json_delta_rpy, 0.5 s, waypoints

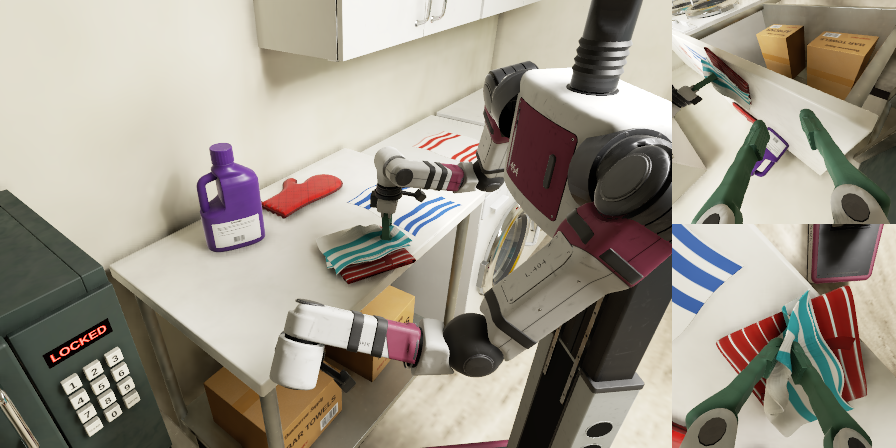R 267 -375 46, 0 0 -100, 31 95 0, 4. L 485 31 94, -9 -78 -62, 41 54 -73, 40. Camera 472 628 727, -6 -84 -54, -100 8 -2

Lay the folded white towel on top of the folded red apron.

{"right": {"position": {"x": -1.7, "y": 2.6, "z": -6.1}, "rotation": {"roll": -0.8, "pitch": 0.6, "yaw": 0.0}, "grip": 0.30}}
